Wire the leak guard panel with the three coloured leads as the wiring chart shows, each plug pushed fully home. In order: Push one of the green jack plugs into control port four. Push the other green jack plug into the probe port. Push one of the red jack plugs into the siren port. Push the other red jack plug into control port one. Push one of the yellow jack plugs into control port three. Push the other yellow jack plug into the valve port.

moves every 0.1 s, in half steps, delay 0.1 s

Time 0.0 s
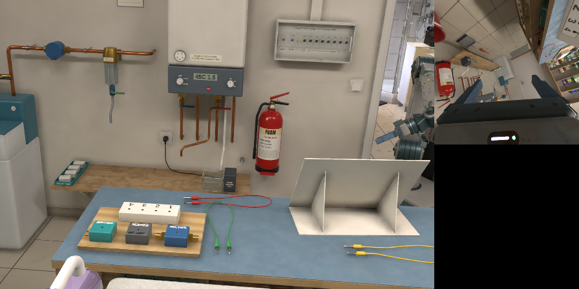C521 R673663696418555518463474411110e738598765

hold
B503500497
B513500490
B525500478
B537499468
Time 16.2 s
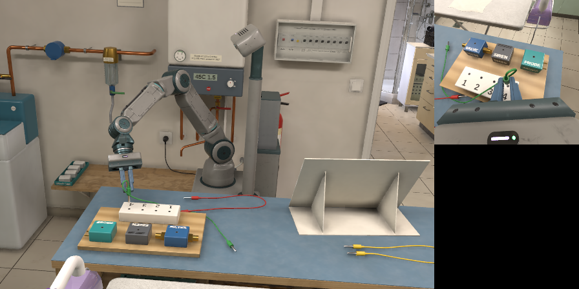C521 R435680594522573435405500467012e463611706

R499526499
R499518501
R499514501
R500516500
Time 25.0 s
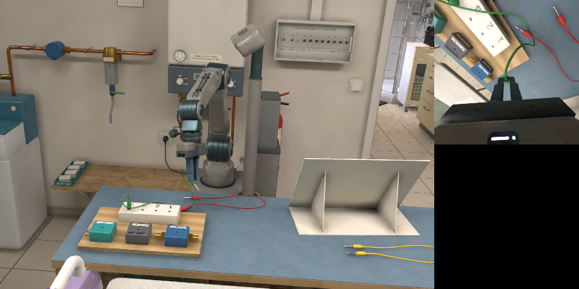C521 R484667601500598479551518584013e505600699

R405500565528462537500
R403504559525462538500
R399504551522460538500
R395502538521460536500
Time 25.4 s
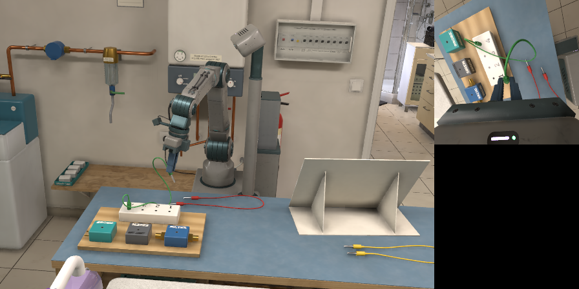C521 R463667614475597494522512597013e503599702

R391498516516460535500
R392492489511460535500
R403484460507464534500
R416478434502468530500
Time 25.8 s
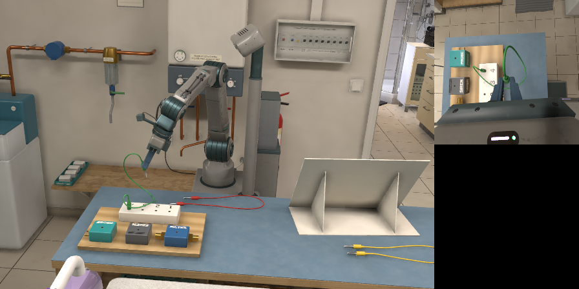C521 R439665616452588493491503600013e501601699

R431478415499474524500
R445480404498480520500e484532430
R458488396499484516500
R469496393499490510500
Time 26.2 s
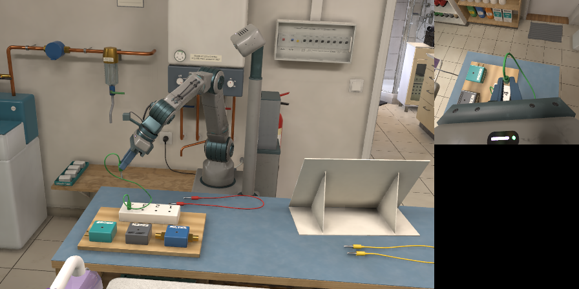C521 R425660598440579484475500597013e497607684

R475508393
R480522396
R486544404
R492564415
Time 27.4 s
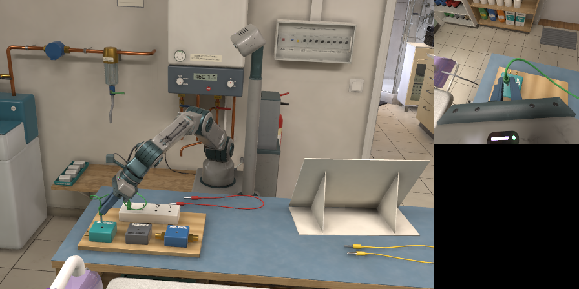C521 R420681563439577482472500596013e488634656

hold
hold
R500510500
R500522500
R500522500
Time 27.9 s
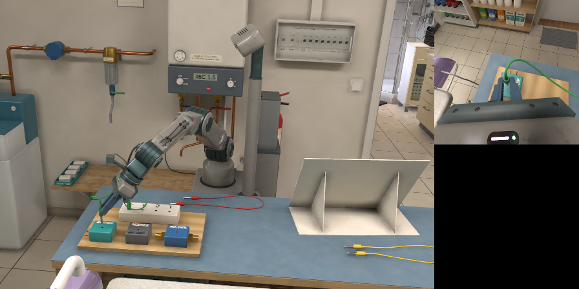C521 R420683563439577482472500596013e488635656

R501516501
R500514503
R499516501
R500520500
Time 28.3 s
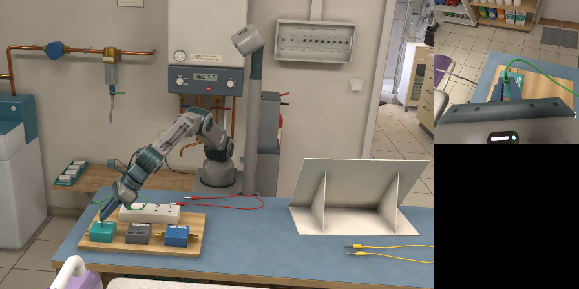C521 R420687563439577482472500596013e488635656

R500524500
R500530500
R500536500
R500534500
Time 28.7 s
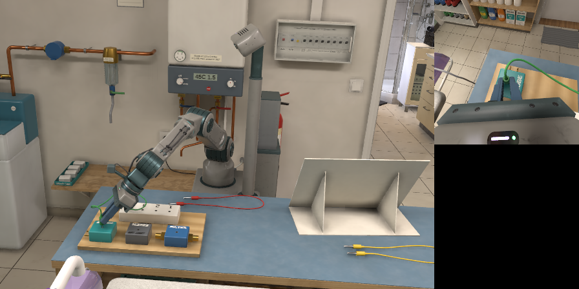C521 R420690563437576481472501596013e489635655

R500536500
R499528501
hold
R499508501
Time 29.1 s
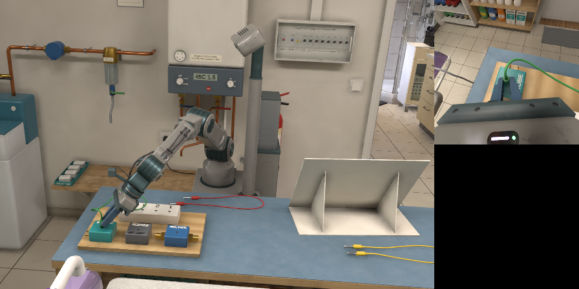C521 R420693563438576481472501596013e489635655

R499500501
R499498501
hold
hold
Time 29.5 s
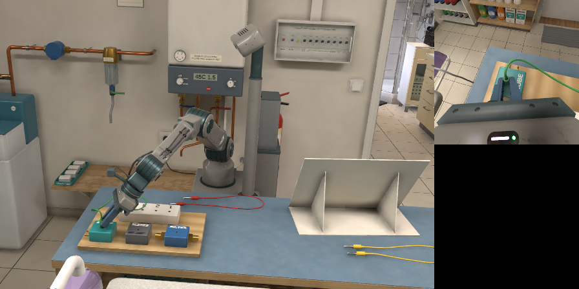C521 R420693563439577482472500596013e489635655

R500498500500500500515
hold
hold
R501500501
R506492503
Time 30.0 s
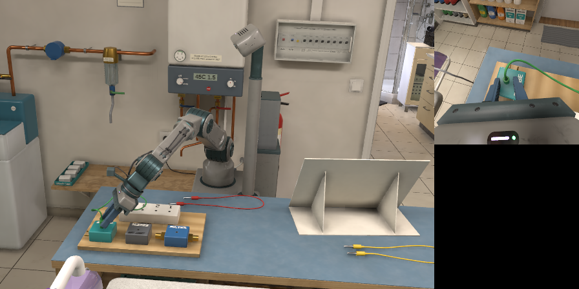C521 R420692563438577482472500596028e489635655

R514478505
R527456509
R540434516
R550416523507494501500
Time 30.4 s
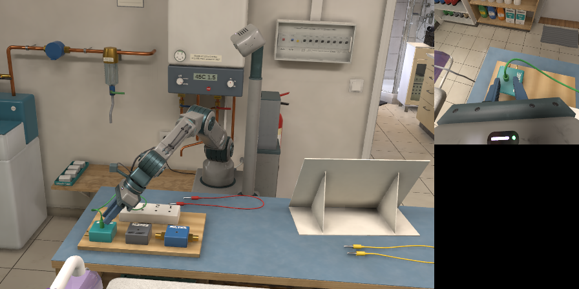C521 R424686565438577482472500596028e492630658

R554404527518482504500
R555406533530468506500
R552414541543456510500
R546432544551450513500
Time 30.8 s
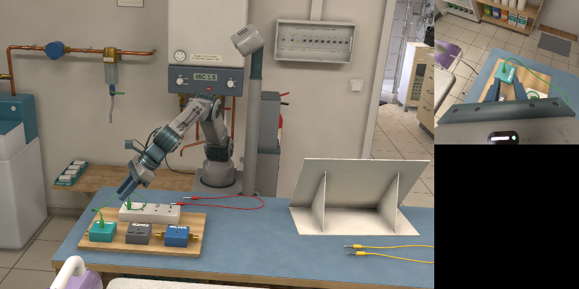C521 R436666571438577483456483588028e497620667

R539456543556448514500
R532480542557446513500
R529498542557446513500
R531512543557446513500
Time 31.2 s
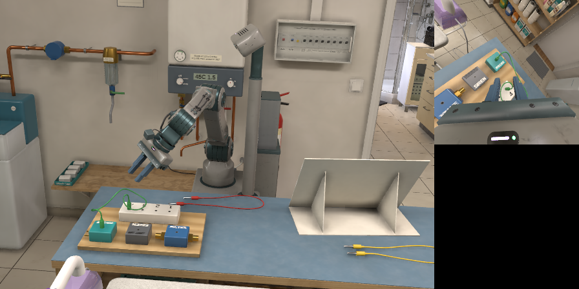C521 R444657581436576489430448549028e501613674

R535522544558448511500
R539528546558448511500
R544532547557448510500
R551534551557448510500
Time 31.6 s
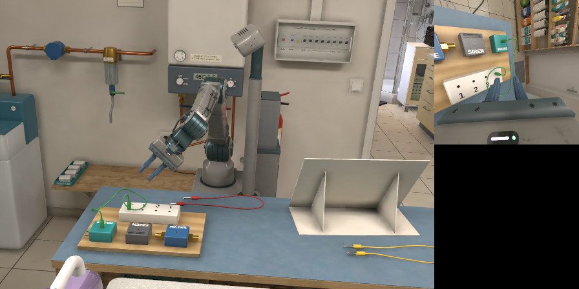C521 R452663590431573495428431492028e504608681

R558536555558448508500
R564538558558448508500
R567538563558448508500
R571538567558448506500
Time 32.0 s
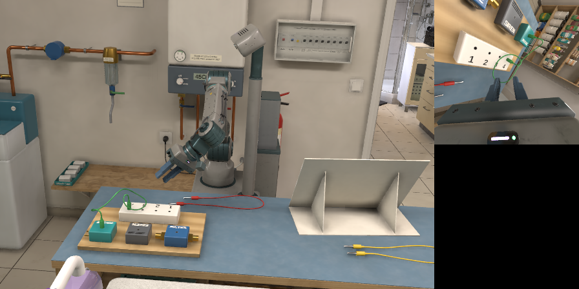C521 R465671603427569497448442438028e508604690

R573536572558448506500
R568536576560448504500
R559538578558446503500
R541540570550452500500
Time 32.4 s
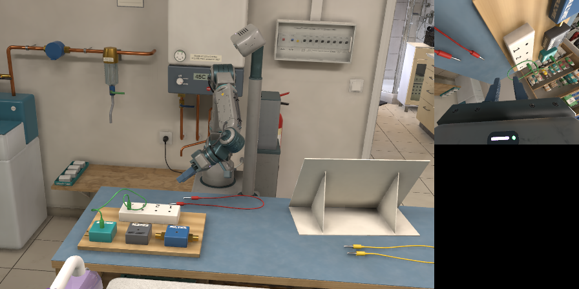C521 R480679619425566497483476404028e511600700

R521542553538466500500
R506538531523480499500
R498528514508492500500
R496514507
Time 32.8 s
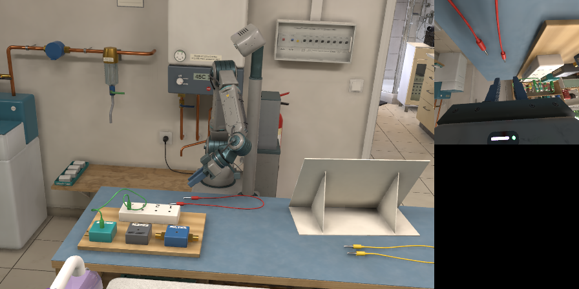C521 R484687629426567495507500400028e511599703

R496506502500500500500
hold
R500500500
hold
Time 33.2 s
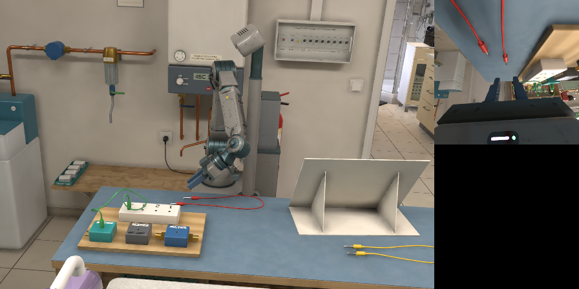C521 R483689629425566495507500400028e511599703

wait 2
R487518499
R473540499
R466562498
R469570498499498499500
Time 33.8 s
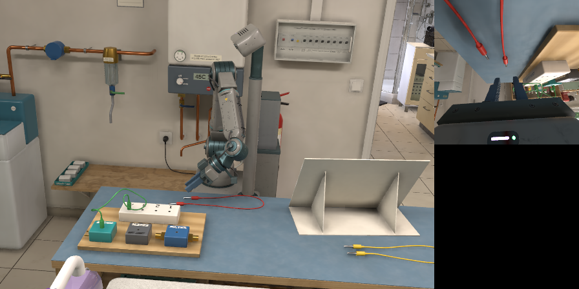C521 R479694629425566495507500400028e510600698

R482560499e500514465
R492540500
R500524500
R499514501
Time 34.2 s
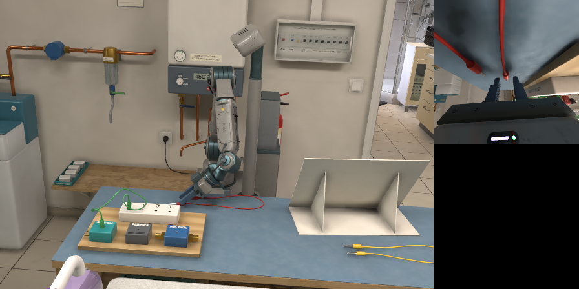C521 R476706629426567494507500400028e510603692

R499506501
R500502500
hold
hold
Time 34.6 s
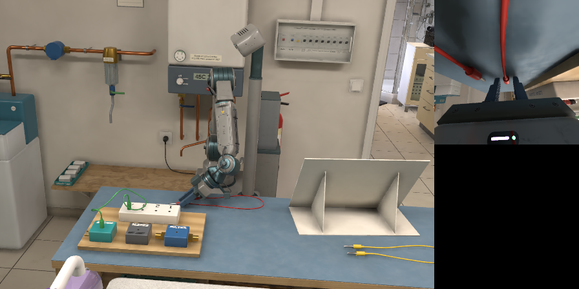C521 R476707629426567494507500400028e510603691

hold
R500500500500500500472
hold
hold
hold
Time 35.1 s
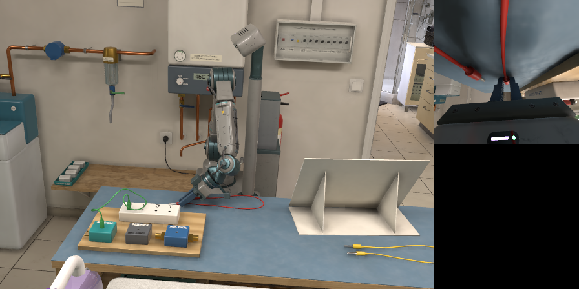C521 R476707629426567494507500400013e510603691

R496490502
R492476503
R477460503493508496500
R459446502481520491500
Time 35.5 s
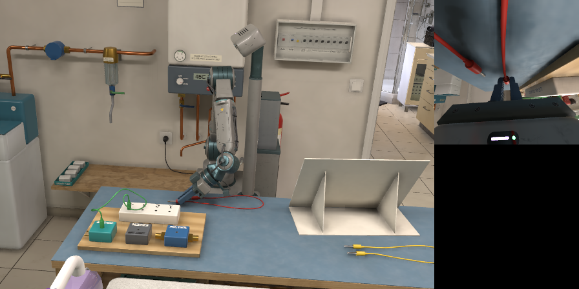C521 R473703629427568495505498400013e509601695

R443440499470530482500
R438440490458536477500
R440448479454540476500
R451454467453542474500
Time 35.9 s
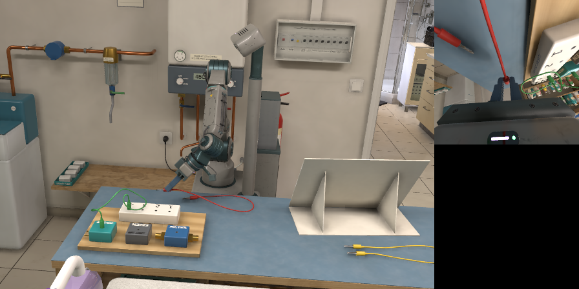C521 R461690627437577492477471407013e506598705

R462462456454540473500
R473470444454538473500
R484476433453536472500
R495480424453534472500
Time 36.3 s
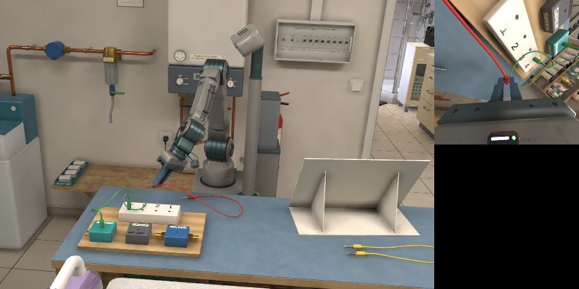C521 R455683614450585481444452433013e503598705

R502484416454534470500
R510486408455532469500
R513488402455530466500
R514488401457530464500
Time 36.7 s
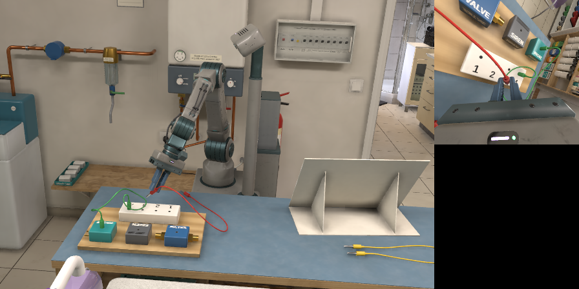C521 R456680595464586463419452467013e499601697

R510488396459530461500
R504488397461528460500e475526451
R490488403462528459500
R478488413462530456500
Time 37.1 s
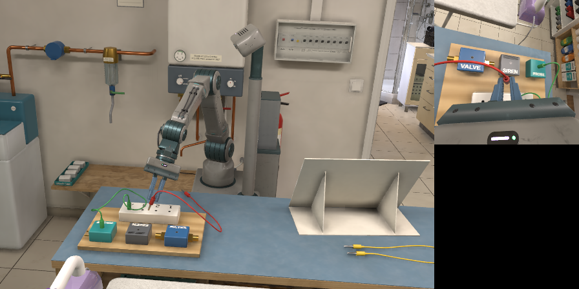C521 R457677573479581445403475499013e493607687

R464498433469526460500
R458512457479518469500
R468520478487512482500
R486522492
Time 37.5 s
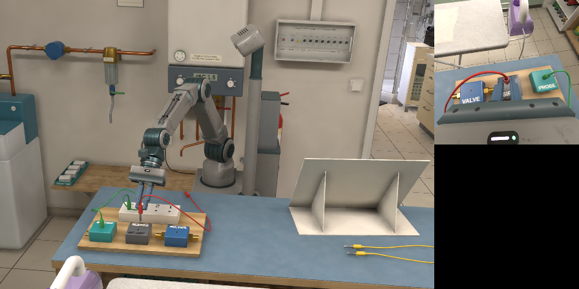C521 R449679562488574434401499517013e484612681

R499516499
hold
hold
hold
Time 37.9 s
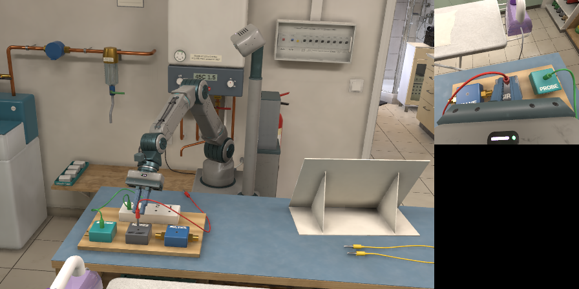C521 R449681562488574434402500517013e483613681

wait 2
R500510503
R500518503
R500520503
R500516503
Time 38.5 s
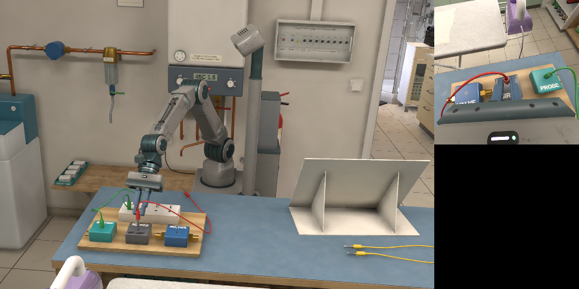C521 R449683562488574434401500517013e483613681

R500514500
R500516500
R500520500
R500524500
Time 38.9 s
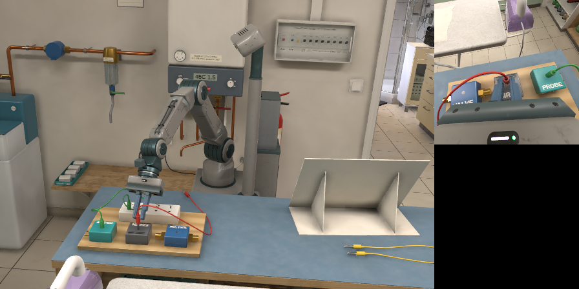C521 R449687562488574434402499517013e482614680

R500530500500500497500
R500536500
R501532501
R501536501
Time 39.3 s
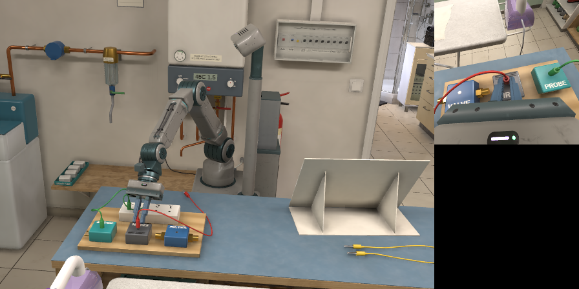C521 R449690562488573432402500518013e480615679

R501528501
R501518501
R501508501
R501498501
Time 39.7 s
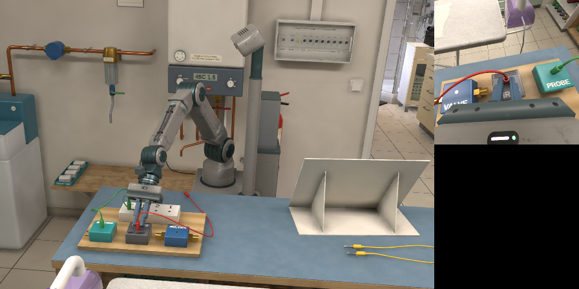C521 R449692562488573432402500517013e480615679

R501496501
hold
hold
R501496501500500500515
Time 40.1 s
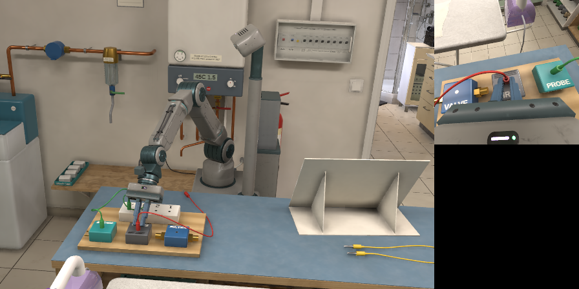C521 R449692562489574434402500517013e480615679

hold
hold
hold
R500494506
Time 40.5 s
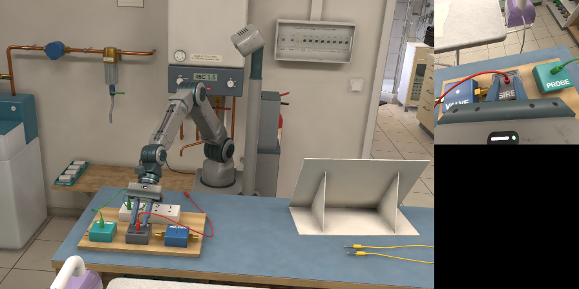C521 R449692562488574434402500517028e481615679

R503480514
R508458530
R511436544
R514418552504498501500
